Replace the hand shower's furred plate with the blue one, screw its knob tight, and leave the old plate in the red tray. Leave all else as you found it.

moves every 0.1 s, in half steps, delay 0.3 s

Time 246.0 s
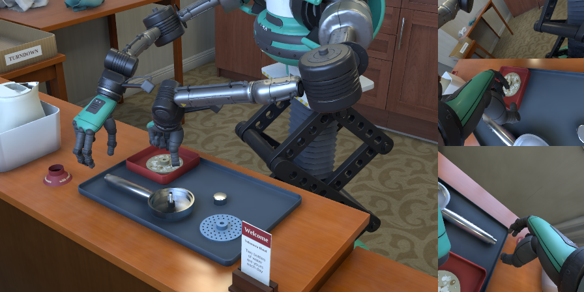C528 R435655521500600500440500420050t515514624i524580625m507579625r490540566l479539560e463608624 L478658517499600500518500402022t517479606i517428608m506456572r490458563l478461558e553586464

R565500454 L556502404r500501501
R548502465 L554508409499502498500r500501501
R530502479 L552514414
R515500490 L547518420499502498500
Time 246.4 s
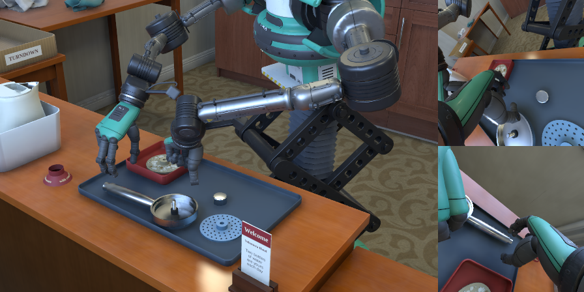C528 R451655510500600500440501420050t515514624i524580625m507579625r490540566l479539560e466610615 L491658495499600500516500401022t517479606i517428608m506456574r490459565l479461560e568584462

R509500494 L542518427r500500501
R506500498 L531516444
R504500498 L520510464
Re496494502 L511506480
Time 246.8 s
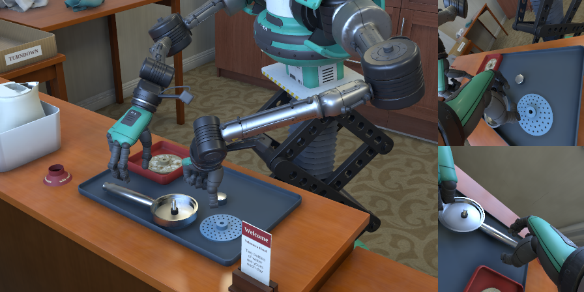C528 R454655507500600500440501420050t515514624i524580625m507579625r490540566l479539560e468611612 L499661481500600500515500401022t517479606i517428608m506456574r490460566l479461560e576584463

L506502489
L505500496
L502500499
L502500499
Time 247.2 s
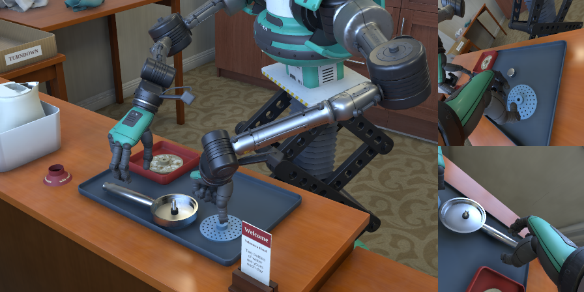C528 R454655507501600500440501420050t515514624i524580625m507579625r490540566l479539560e467610612 L502663475500600500515500401022t517479606i517428608m506456574r490459566l479461560e578584463

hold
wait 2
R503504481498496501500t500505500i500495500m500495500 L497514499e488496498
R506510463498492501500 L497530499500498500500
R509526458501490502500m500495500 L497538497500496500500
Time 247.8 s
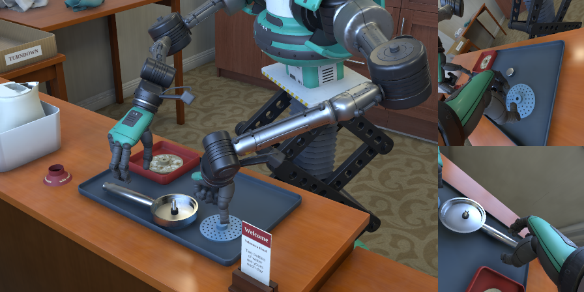C528 R454655507501600500440501420050t515514624i524580625m507579625r490540566l479539560e467610612 L503663475500600500515500401022t517479606i517428608m506456574r490459566l479461560e578584463

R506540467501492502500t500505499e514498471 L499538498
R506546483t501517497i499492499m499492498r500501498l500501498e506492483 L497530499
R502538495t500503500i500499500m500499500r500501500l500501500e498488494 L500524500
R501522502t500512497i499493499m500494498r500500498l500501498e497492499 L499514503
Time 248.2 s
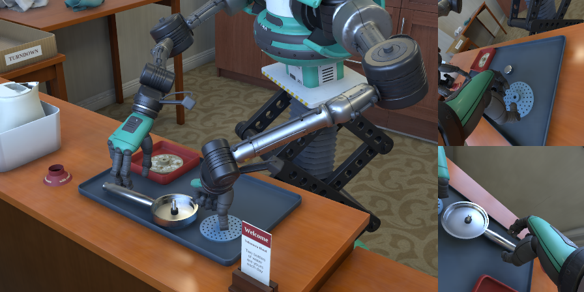C528 R455660500500600500445500417040t516519624i524575625m507574625r490540566l479539560e471610605 L502670474500600500517500401022t517479606i517428608m506456574r490459566l479461560e575584463

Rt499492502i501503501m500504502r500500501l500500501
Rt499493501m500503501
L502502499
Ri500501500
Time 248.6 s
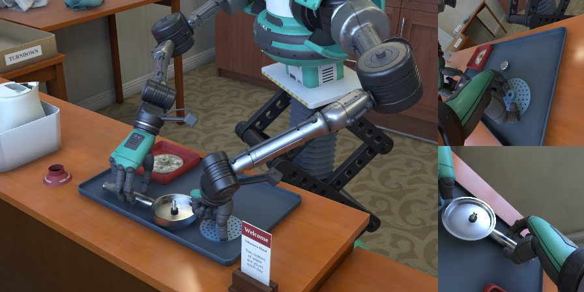C528 R455666499500600500445500417025t516530623i523570625m506569624r490540565l479540559e470608604 L502673475500600500516500401022t517479606i517428607m506456574r490459566l479461560e573585463

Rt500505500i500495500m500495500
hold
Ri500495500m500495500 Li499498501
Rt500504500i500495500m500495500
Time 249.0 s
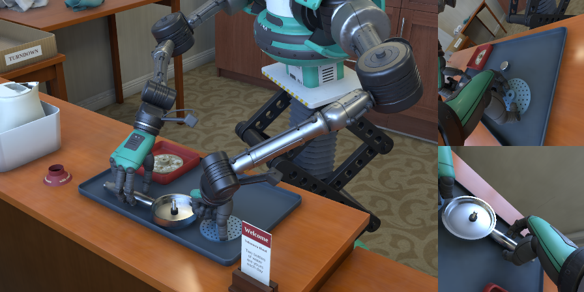C528 R455666499500600500445500417037t515521624i524573625m506573625r490541566l479539560e470608604 L502673475500600500516500401022t517479606i517428607m506456574r490459566l479461560e573585463

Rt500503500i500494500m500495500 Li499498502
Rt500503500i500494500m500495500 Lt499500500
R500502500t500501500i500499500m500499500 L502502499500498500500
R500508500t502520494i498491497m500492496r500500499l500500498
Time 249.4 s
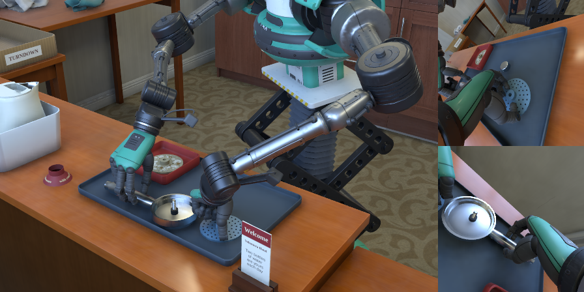C528 R455666499500600500445500417025t515527624i524567626m506567626r490541566l479539560e470608604 L502673474500600500516500401022t517479606i517428607m506456574r490459566l479461560e573585463

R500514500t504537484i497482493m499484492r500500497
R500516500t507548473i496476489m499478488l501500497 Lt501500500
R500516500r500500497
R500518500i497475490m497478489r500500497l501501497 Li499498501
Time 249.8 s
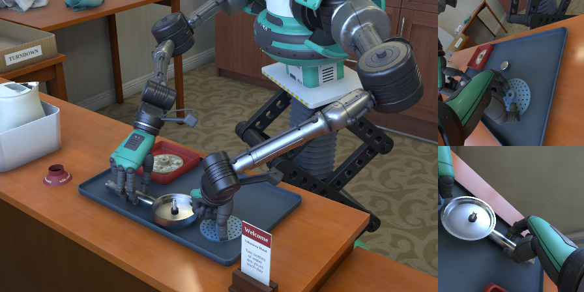C528 R455666499500600500445499417021t515528624i524564625m506563625r490541565l478539558e471608604 L502672474500600500517500402022t516479606i517428608m506456574r490459566l479461560e574585463

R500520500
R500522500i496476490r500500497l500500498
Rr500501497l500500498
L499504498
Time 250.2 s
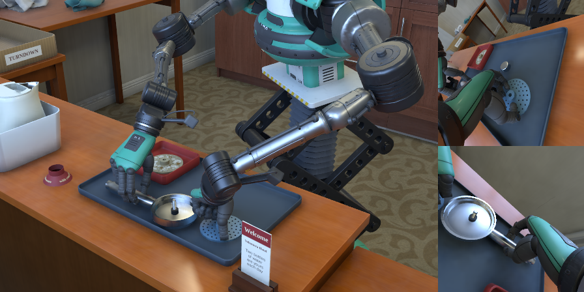C528 R455666499499600499444499417019t516529624i526563625m511563624r490541561l479540556e471608604 L502672475500600500517500402022t517479606i517428608m506456574r490459566l479461560e574585463

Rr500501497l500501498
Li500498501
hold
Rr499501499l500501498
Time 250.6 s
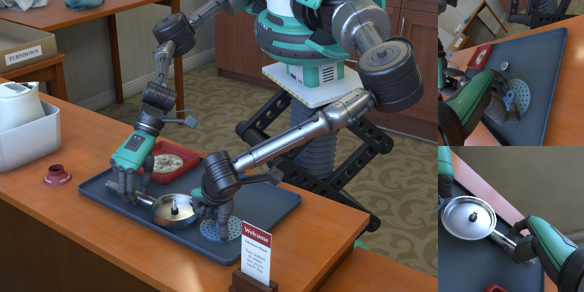C528 R456666499499600499445499417019t514529624i521564625m510563624r490542557l478541552e471609604 L502672475500600500517500402022t517479606i517427608m506456574r490459566l479461560e574585463

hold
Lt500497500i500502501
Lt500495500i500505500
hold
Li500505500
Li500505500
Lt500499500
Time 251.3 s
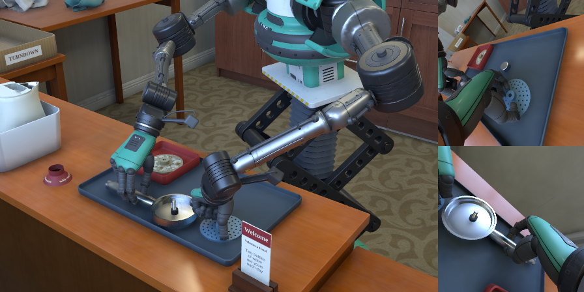C528 R456666499499600499445499417019t515529624i521564625m510563624r489542556l478542551e471609604 L502672475500600500517500401016t517475606i517431608m506456574r490459566l479461560e574585463

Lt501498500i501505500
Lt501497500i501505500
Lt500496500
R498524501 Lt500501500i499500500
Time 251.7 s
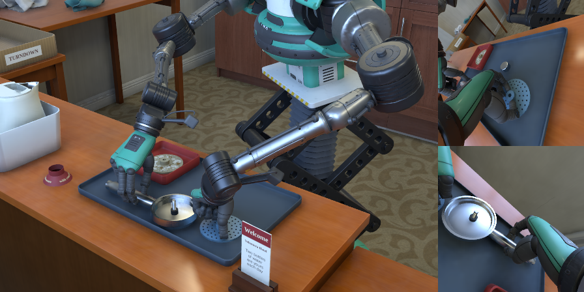C528 R456666499499600499445499417019t515529624i521564625m510563624r489542556l478542551e471609604 L502673475500600500517500402013t517473606i517435607m506456574r490459566l479461560e574585463

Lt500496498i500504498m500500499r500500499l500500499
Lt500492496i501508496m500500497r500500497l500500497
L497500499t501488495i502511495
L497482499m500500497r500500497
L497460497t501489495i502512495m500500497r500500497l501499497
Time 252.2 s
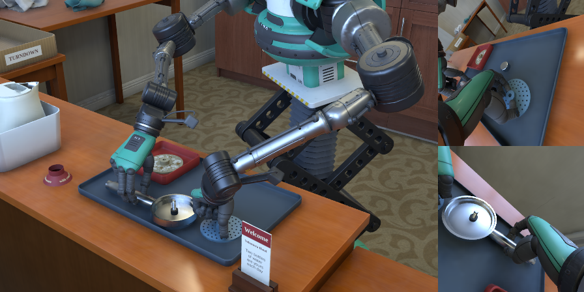C528 R456666499499600499445499417019t515529624i521564625m510563624r489542556l478542551e471609604 L502673475500600500517500402010t517472606i518438607m506456574r490460566l479461559e574585463

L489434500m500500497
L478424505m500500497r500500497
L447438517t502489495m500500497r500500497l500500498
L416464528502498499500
